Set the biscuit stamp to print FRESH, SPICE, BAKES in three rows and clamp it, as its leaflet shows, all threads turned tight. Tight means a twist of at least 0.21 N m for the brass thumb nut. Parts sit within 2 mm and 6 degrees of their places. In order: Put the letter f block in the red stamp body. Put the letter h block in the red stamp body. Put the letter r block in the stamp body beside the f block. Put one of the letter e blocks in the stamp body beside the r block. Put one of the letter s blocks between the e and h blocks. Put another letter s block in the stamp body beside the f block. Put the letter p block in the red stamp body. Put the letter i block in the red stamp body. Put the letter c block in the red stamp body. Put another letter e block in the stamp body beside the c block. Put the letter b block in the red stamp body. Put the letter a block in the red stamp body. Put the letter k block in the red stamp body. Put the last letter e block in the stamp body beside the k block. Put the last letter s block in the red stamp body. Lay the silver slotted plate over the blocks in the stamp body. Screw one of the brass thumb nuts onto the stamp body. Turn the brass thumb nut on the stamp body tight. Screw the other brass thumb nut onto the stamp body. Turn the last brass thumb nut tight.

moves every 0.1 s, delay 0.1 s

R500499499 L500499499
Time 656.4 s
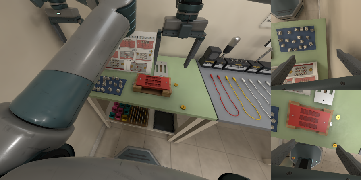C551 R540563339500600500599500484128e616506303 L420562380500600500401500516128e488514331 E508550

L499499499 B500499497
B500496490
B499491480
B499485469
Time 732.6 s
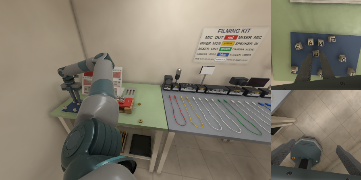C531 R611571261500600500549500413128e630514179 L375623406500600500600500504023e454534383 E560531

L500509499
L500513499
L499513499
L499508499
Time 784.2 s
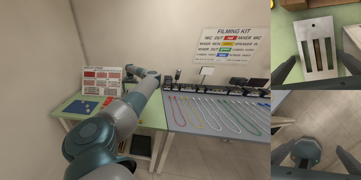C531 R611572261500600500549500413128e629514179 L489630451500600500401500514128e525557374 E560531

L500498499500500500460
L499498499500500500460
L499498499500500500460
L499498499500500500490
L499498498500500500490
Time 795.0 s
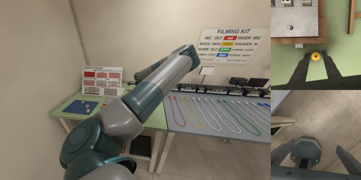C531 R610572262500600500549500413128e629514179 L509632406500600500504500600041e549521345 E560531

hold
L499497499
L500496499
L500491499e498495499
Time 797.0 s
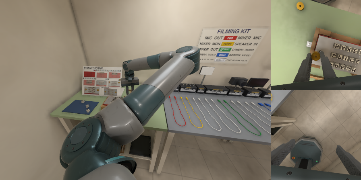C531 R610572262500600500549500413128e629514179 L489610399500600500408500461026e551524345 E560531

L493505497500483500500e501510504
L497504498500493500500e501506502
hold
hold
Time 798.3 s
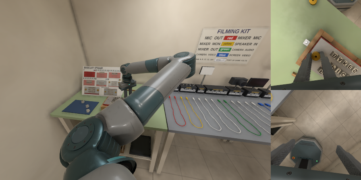C531 R610572262500600500549500413128e629514179 L486616398500600500418500442026e551528347 E560531

hold
hold
hold
L499500499500503500500
L499499499500507500500
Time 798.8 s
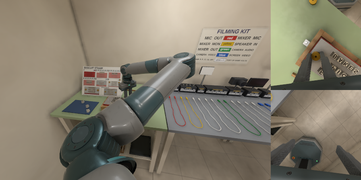C531 R610572262500600500549500413128e629514180 L486616398500600500418500442026e551528348 E560531

L500499499500516500500
L500499499500527500500
L500499499500544500500e497488498
L500499499500559500500
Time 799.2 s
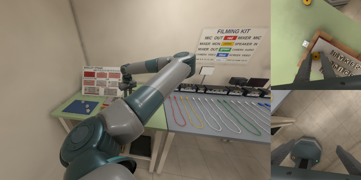C531 R610572262500600500549500413128e629514179 L486616398500600500408500461026e550527347 E560531

L500499499500568500500
L500499499500571500500e492480498
L500499499500572500500
L500499499500572499500
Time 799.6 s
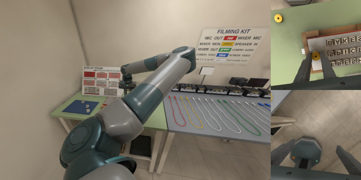C531 R610572262500600500549500413128e629514179 L486616398499600500407500537026e547519347 E560531

L500499499500572500500e487477499
L500499499500572500500
L500499499500572499500
L500499499500573499500e482475500
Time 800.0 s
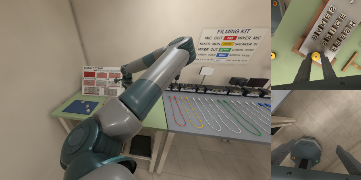C531 R610572262500600500549500413128e629514180 L486616398499600500457500590026e544513347 E560531

L499499499500572500500
L499499499500572500500e477472500
L499499499500572500500
L499499499500572499500
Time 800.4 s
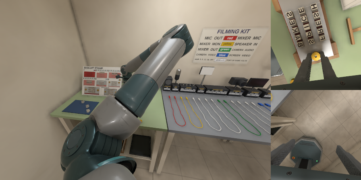C531 R611572262500600500549500413128e629514180 L486616398500600500550500587026e535501347 E560531

L499499499499572500500e469473501
L499499499499572500500
L499499499500572499500
L499499499500572499500
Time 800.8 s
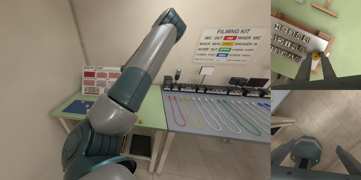C531 R611572262500600500549500413128e629514179 L486616398500600500595500530026e526494347 E560531

L499499499500572499500
L499499499500572499500
L500499499500572499500
L500499499500572499500
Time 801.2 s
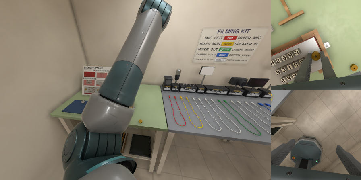C531 R611572262500600500549500413128e629514179 L486616398500600500585500447026e512485348 E560531

L500499499499572499500
L500499499499572499500
L500499499499571499500
L500499499499571499500
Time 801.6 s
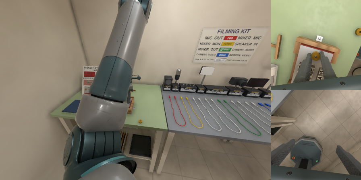C531 R611572262500600500549500413128e629514179 L486616398499600500516500401026e498480349 E560531

L500499499499571499500
L500499499499572499500
L500499499500572499500
L500499499500570499500
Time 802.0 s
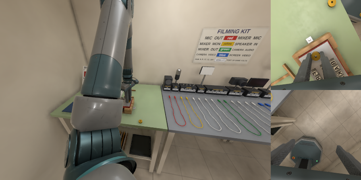C531 R611572262500600500549500413128e629514179 L486616398500600500428500430026e479478351 E560531

L500499499500560499500e471503505
L500499499500547499500
L500499499500529499500
hold
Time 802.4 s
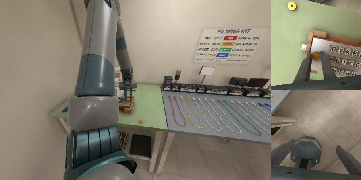C531 R611572262500600500549500413128e629514179 L487616398500600500400500491026e471479352 E560531

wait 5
L501499499
hold
hold
L500499499501498500510
L500499499501494500500
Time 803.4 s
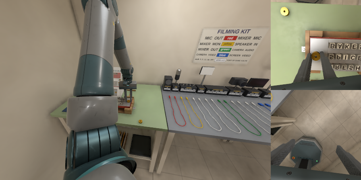C531 R611572262500600500549500413128e630514179 L487616398500600500400500498026e471479352 E560531

L500499498500484500500
L499499498500472500500
L499499498500456500500
L499499499500443500500
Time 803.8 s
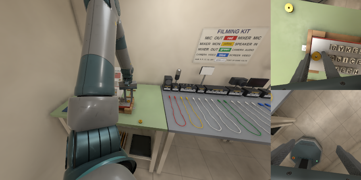C531 R611572262500600500549500413128e629514179 L487617398500600500402500483036e473479352 E560531

L500499498500434500500
L500498499500431500500
L500498499500431500500
L500498499501431500500
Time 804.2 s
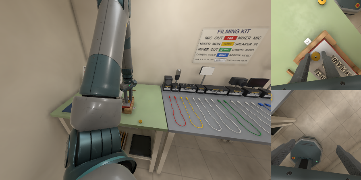C531 R611572262500600500549500413128e629514179 L487617398500600499446499416036e487478350 E560531

L500499499501431500500
L500499499501431500500
L500499499500431500500e545513497
L499499499500431500500
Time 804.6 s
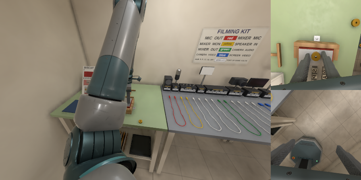C531 R611572262500600500549500413128e629514179 L487617398500600500515500401036e497480349 E560531

L500499499500431500500
L500499499501431500500
L500498499501430500500
L499499499501430500500
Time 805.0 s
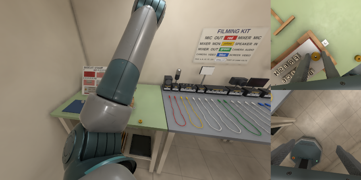C531 R611572262500600500549500413128e629514179 L487616398500600500588500453036e515487347 E560531

L499499499500431500500
L500499499500431500500
L500499499500431500500
L500499499500430500500e534530499
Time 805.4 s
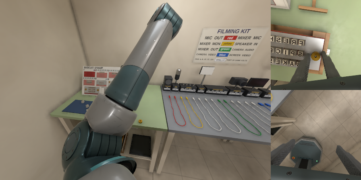C531 R611572262500600500549500413128e629514179 L487616398500600500597500523036e526493347 E560531

L499499498500431500500
L499499498500431500500
L499499499500431500500e526529500
L500499499500430500500
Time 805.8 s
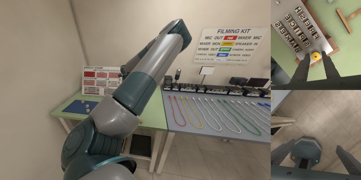C531 R611572262500600500549500413128e629514179 L487616398500600500549500587036e537503346 E560531

L500499499500430500500
L499499499500430500500e518527500
L499499499500430500500
L499499499500430500500e513522500
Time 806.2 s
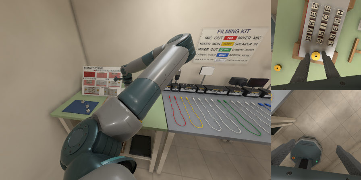C531 R610572262500600500549500413128e629514179 L487616398500600500459500591036e545515346 E560531

L500499499500430500500
L500499499500432500500
L499500499500441500500
L499499499500453500500
